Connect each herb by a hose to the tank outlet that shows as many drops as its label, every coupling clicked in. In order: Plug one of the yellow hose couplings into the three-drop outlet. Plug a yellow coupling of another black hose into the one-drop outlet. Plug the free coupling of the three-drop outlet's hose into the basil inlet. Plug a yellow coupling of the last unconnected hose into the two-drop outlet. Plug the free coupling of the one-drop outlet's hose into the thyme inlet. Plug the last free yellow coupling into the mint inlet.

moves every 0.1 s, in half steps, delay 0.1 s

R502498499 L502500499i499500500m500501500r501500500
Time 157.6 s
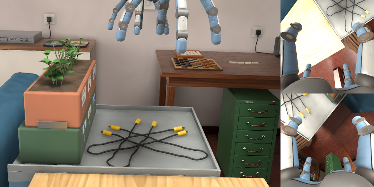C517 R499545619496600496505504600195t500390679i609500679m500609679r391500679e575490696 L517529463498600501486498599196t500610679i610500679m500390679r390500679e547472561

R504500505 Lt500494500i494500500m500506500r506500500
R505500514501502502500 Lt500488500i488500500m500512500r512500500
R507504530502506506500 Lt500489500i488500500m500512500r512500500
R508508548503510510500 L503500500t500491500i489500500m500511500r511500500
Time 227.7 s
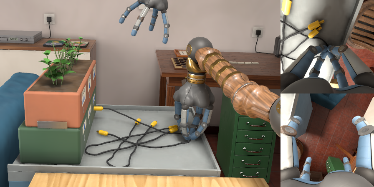C517 R505553667469595509535502594195t500390679i609500679m500609679r391500679e611497721 L545620539497600500557502582005t500512680i512500680m500488680r489500680e588569446

L494504485500498500500t500493499i491500499m500509500r508500500e494486485
L489506471500494500500t500491498i492499498m500511498r510500499e488470469
L482506456500492500500t500488498e492468462
L477506448500492500500t500486495i485498494m500514494r513498495e506478464
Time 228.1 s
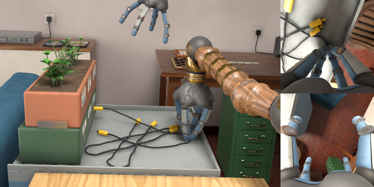C517 R505553667469595509535502594195t500390679i609500679m500609679r391500679e611498721 L543619536496600500555502584004t500513683i511502684m500490684r491502683e587564440

L475506446498492501500t500479488i472499485m500527486r526498486e516486471
L475506449498492501500t500472481i460499475m500540475r538499476e515490477
L470506452498492501500t500471480i459499473m500542473r540499474e509490481
L465506459498492501500i460499474e502490486
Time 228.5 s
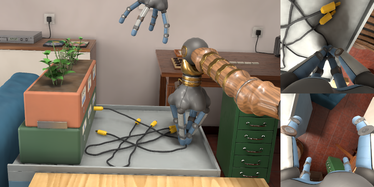C517 R505553667469595509535502594195t500390679i609500679m500609679r391500679e611498721 L538619526496600500550501587002t500512683i508501683m500490684r493501682e590561434

L462504461500492500500
L459504461500492500500
L458504464498492501500
L464504467498494501500
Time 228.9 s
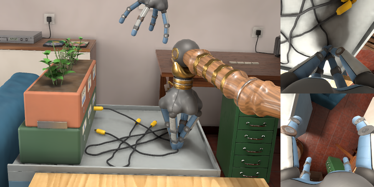C517 R505553667469595509535502594195t500390679i609500679m500609679r391500679e611497721 L530619519497600500545501589002t500512683i507501682m500491684r493501682e590559432

L473504473498496501500
L481504481500496503500
hold
L498504494
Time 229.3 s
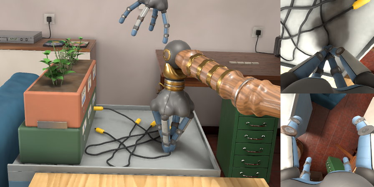C517 R505553667469595509535502594195t500390679i609500679m500609679r391500679e611497721 L525619514496600500542501591002t500512683i507501682m500491684r493501682e590559432

L499504496500500500500
hold
hold
L499500496t500474483i466499478m500536477r534499478
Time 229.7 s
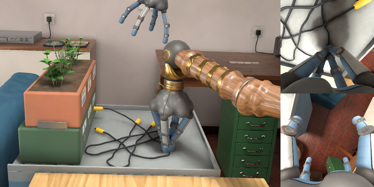C517 R505553667469595509535502594195t500390679i609500679m500609679r391500679e611497721 L525619514497600500542501591002t500512683i507501682m500491684r493501682e590559432

L499494496t500490491i489499493m500515490r510499493
L500482497498502501500t500509497i510499497m500490497r490499496e486488498
L501470502498506501500t500513497i517499497m500479498r481499496e480484497
L501462512500516500500t500512498i521498499r481499497e471478501
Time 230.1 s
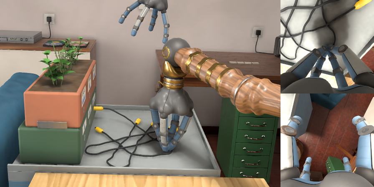C517 R504553667469595509535502594195t500390679i609500679m500609679r391500679e611497721 L524616514496600499543502590015t500519679i512501680m500485681r488501679e588557431

L498460521502528499500i514499499m500489498r486499500e461472504
L494460532500544497500e448462506
L492464540500558497500e439458512
L492464543500564497500e438454513
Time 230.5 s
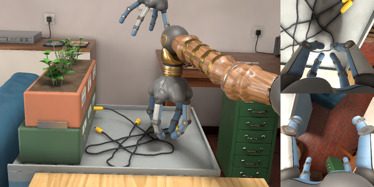C517 R505553667469595509535502594195t500390679i609500679m500609679r391500679e611497721 L523608521498600501570501572033t500526679i526500679m500474679r474500679e578549432

L493466545502566499500e439452518
L492470546502568499500e443454520
L492476546502568499500e445458523
L493484545502566499500e450464527
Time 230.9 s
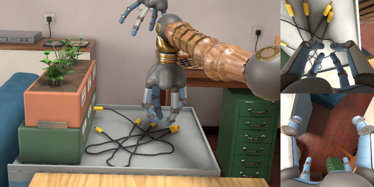C517 R505553667469595509535502594195t500390679i609500679m500609679r391500679e611497721 L521601531500600502596500528033t500527679i526500679m500474679r474500679e566539436

L493490545504566499500e456468528
L492496546504566499500e460470530
L493498545504566499500e460474534
L493498545504568499500e462476536
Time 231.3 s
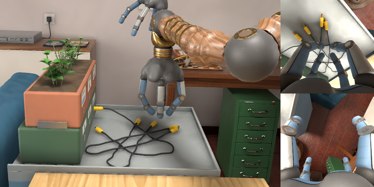C517 R504553667469595509535502594195t500390679i609500679m500609679r391500679e611497721 L519600542502600503598499478033t500527679i526500679m500474679r474500679e556532442

L492500543503568500500e463476537
L492500546506566501500e466476538
L493498545506566501500
L492498543506566501500
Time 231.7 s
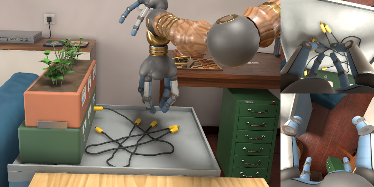C517 R504553667469595509535502594195t500390679i609500679m500609679r391500679e611497721 L517600552504600505574500433033t500527679i526500679m500474679r474500679e549526450

L493498545506568501500
L492496546506568501500e472480543
L493496545507566502500e474480542
L494500542507564502500e477484539
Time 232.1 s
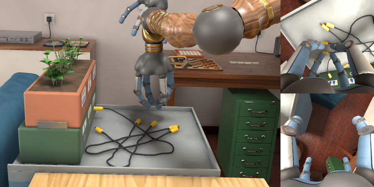C517 R504553667469595509535502594195t500390679i609500679m500609679r391500679e611497721 L515600562506600506531504405033t500527679i526500679m500474679r474500679e543522459

L493504538507558502500e481490539
L495512531506546501500e488500534
L498518521504534502500e492504526
L500518510503518500500
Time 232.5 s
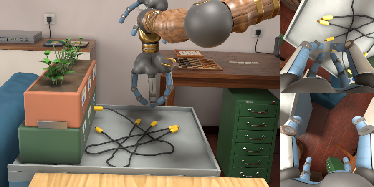C517 R505553667469595509535502594195t500390679i609500679m500609679r391500679e611497721 L514603569508599506495507400033t500527679i526500679m500474679r474500679e539521466

L501512502503506500500
L502508499
hold
hold
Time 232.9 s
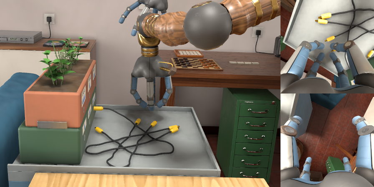C517 R505553667469595509535502594195t500390679i609500679m500609679r391500679e611497721 L513605570508599507492508401033t500527679i526500679m500474679r474500679e540522466

hold
L509516486500502500500
L517536473
L519544469500502500500
L519542471500502500500
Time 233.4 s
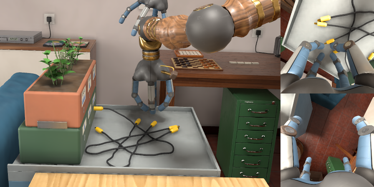C517 R505553667469595509535502594195t500390679i609500679m500609679r391500679e611497721 L515610567508599507491508401033t500527679i526500679m500474679r474500679e542526463

L513540483500502500500e509516496
L505536494
L503526500
L504516502
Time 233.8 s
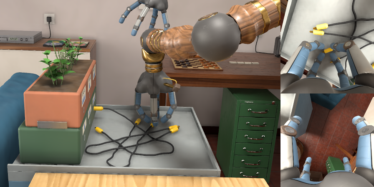C517 R505553667469595509535502594195t500390679i609500679m500609679r391500679e611497721 L518619564509599507490508401033t500527679i526500679m500474679r474500679e544529462

L502508499498502501500
L500506497498504501500m499499501
L499504496498508501500
L499506496500510500500t500497500i498500500m500501501r503500500
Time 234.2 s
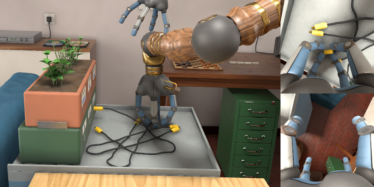C517 R505553667469595509535502594195t500390679i609500679m500609679r391500679e611497721 L518620565508599507488508401034t500527679i526500679m500473678r474500679e544529463

L500506500504506495500t500495500i495500500m500499500r505500500
L499502506506506491500
L496496505502522496500t500501500i499500500m500502499r501500500
L491490502498538504500t500499498i497500497m500508497r504500497
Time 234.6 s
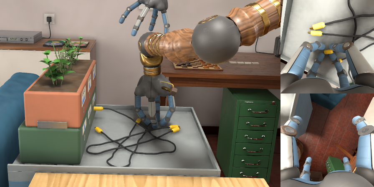C517 R505553667469595509535502594195t500390679i609500679m500609679r391500679e611497721 L517620565513599508481511402031t500522679i522500679m500472679r477500679e543529464

L494490499498530504500t500495497i493500495m500512495r508500495
Lt500492496i491500495m500512495r510500495
Lt500494497i495500498m500505498r506501497
Lt500496498i500500501m499502500r503502499
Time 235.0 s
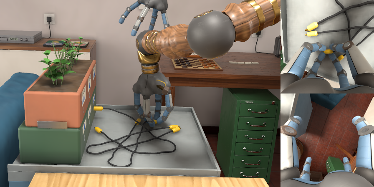C517 R504553667469595509535502594195t500390679i609500679m500609679r391500679e611497721 L516619566512599505465509407022t500522677i516500674m501481676r481498677e542527465

Li502500501m499498501r502504499
L500498500m500498501r502505499
Lt500496498i499500500m501499501r503505498e495494506
L500498500
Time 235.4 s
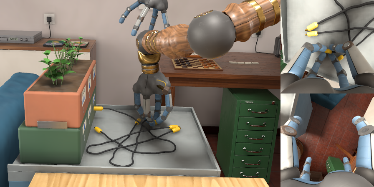C517 R505553667469595509535502594195t500390679i609500679m500609679r391500679e611497721 L516619566512599505465509407023t500522677i517500675m500480676r480499677e542526466

hold
hold
L502498499i501500500r504505498
hold
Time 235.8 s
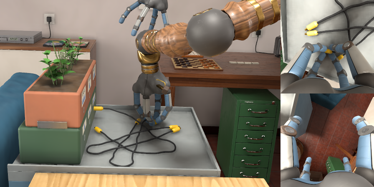C517 R505553667469595509535502594195t500390679i609500679m500609679r391500679e611497721 L516619566512599505465509407023t500521677i515500675m500479677r480500677e541526466

Lt500492496i496500497m500506497r509505495
L503498500t500488494i489500494m500512494r515505492
L502498503i489500494r516505492
L504498505t500488494r515506492
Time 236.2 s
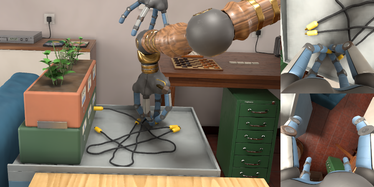C517 R505553667469595509535502594195t500390679i609500679m500609679r391500679e611497721 L516618566512599505465509407020t500521677i510500672m500481676r481500676e541526466

L504500505i495500498
L504500505t500488493i495501497
L502498503
Lr515507492
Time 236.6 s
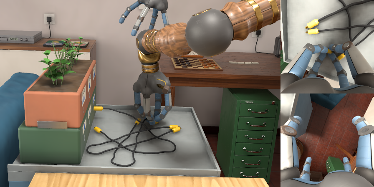C517 R505553667469595509535502594195t500390679i609500679m500609679r391500679e611497721 L516618568512599505465509407020t500521677i510500672m500481676r481500677e541526467

Lm500509495
L500500497
Lt500487493r515507491
L502496499
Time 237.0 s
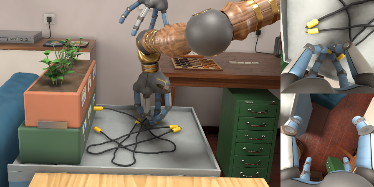C517 R505553667469595509535502594195t500390679i609500679m500609679r391500679e611497721 L516619568512599505465509407020t500521677i510500672m500481676r481500677e541526467

L504494502i494502496m500508495
L508490504
L508488504
L508488504
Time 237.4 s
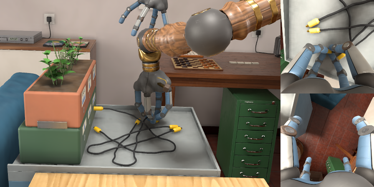C517 R504553667469595509535502594195t500390679i609500679m500609679r391500679e611497721 L517617569512599505465509407020t500520677i510501672m500481676r481500677e541526468

L507486502
L504482502m500507496r515508491
L503476500
L504478499
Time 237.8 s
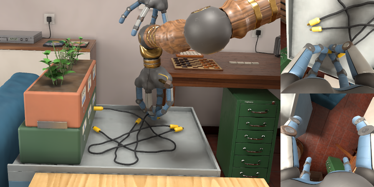C517 R505553667469595509535502594195t500390679i609500679m500609679r391500679e611497721 L518613570512599505465509407020t500520677i510501671m500481676r481500677e540525468

Lt500486492m500507497r515509491
hold
hold
hold
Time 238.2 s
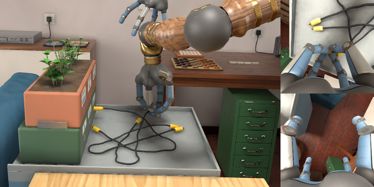C517 R504553667469595509535502594195t500390679i609500679m500609679r391500679e611497721 L518612570512599505465509407019t500520677i509501671m500481677r481500677e540524467

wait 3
L502494496
L500486493500496503500
L495476486499488506500i494502496m500506497
L492472479500478507500e503486478
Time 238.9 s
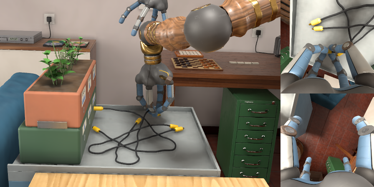C517 R504553667469595509535502594195t500390679i609500679m500609679r391500679e611497721 L517610569510599505467508406019t500520677i509501671m500481677r481500677e540523466

L486470471502466509500e510488463
L480470460502454513500t499484490i492502495m500508495r518509489e516494454
L480470455503448515500t499482489i490502493m500511494r521509487e521500450
L478472454505448514500t499480488i487502491m500514492r523509485e524504452
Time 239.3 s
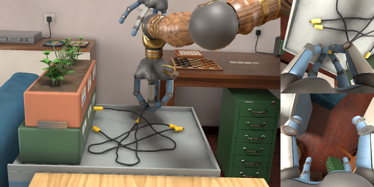C517 R505553667469595509535502594195t500390679i609500679m500609679r391500679e611498721 L513604562500600508495508400019t500520677i509502671m499481677r481500677e544521455

L478474454507448512500t499481488i488501492r524509485e527508453
L477478452508446514500t499483489i488501492m500507496r525510483
L476484453509446513500t500490494i489499494m501515490r522497486
L477488455512448513500
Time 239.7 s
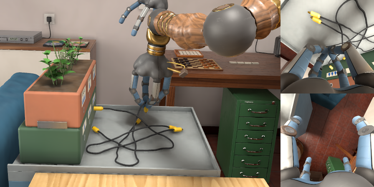C517 R505553667469595509535502594195t500390679i609500679m500609679r391500679e611497721 L507599552486598511533515407006t500513674i508501670m499488673r484503675e551524444

L478494454512448513500
L478498454515448514500i488499493e546536464
L477500455517450513500t500490494m502514491r522499486e550540463
L476500453518450511500e554546468
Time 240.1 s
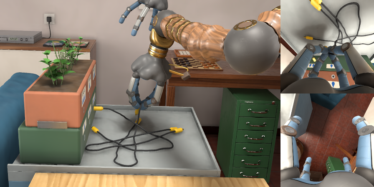C517 R505553667469595509535502594195t500390679i609500679m500609679r391500679e611497721 L501598542472595513565529429004t500513674i508501671m498490672r484501676e562532435

L478500454521450512500e560552473
L478500454524450512500e565556477
L478504454524452512500t500489494i487499492m502515491e567560483
L477508455525452511500e570564491
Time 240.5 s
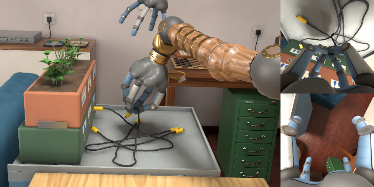C517 R505553667469595509535502594195t500390679i609500679m500609679r391500679e611497721 L496598532459590516582544464004t500513674i508501671m498490672r485501676e576544430

L477514455528452511500e575568497
L476522453528454511500r523499485
L477528455530456510500t500489493i486500491m503516489
L477530455533456511500
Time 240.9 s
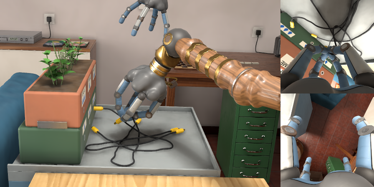C517 R505553667469595509535502594195t500390679i609500679m500609679r391500679e611498721 L489602523446583517584554505003t500512674i508500671m497490673r485501676e594560430

L477532455533458511500t500493495i491500495m503511493r518499489
L476532458533460511500t500493496i492500496m503510494r517499490e578562535
L473528463529466509500t500497498i497500499m503505497r512499493
L469524471522476506500t500500501i503500503m503499501r506499497
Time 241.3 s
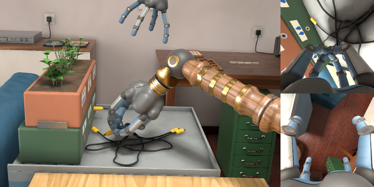C517 R505553667469595509535502594195t500390679i609500679m500609679r391500679e611497721 L483608513435574518573553544004t500513675i508500671m497490673r485501676e611573437

L467520482514486505500t500502502i506500504m503496503r503499499
L468512491505492504500t500501501i504499503m502497502
L478506497m501499501r504499498
L486502498t500499499i500500501m501501500
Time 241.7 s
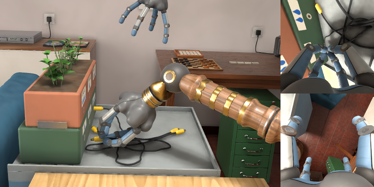C517 R504553667469595509535502594195t500390679i609500679m500609679r391500679e611497721 L476612510432571518567550555010t500515677i512500675m499486675r484500677e611576441

L494500499
hold
hold
hold
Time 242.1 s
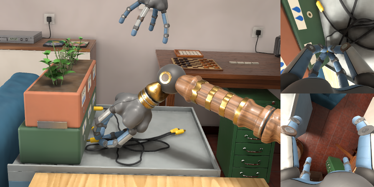C517 R505553667469595509535502594195t500390679i609500679m500609679r391500679e611497721 L475613510432571518567551555009t500515677i512500676m500487676r485500677e610576441

R495494489495502504500 L503500498502496506500
R488490477488506507500 L504500499503490510500
R481488464480510510500 L507498500503484518500e540534540
R474486455475512513500 L508498501502480523500
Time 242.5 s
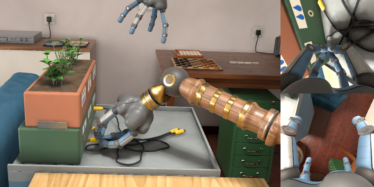C517 R502551662465594503539512591195t500390679i609500679m500609679r391500679e610501720 L475613510426565514559554560009t500515677i512500676m500487676r485500677e616581446

R472484451472512516500e495542489 L508500501502480523500
R470484452472512516500e495538489 L508500501502480523500
R476488461477510512500 L506498501501482519500e537528550
R483490470484506509500 L504498502502488513500
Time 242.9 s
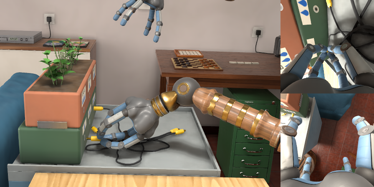C517 R495548652456589488545533583195t500390679i609500679m500609679r391500679e609509719 L476612510415552504540561568009t500515677i512500676m500487676r485500677e627589458

R493494483492504506500 L503500500500494507500
hold
hold
hold
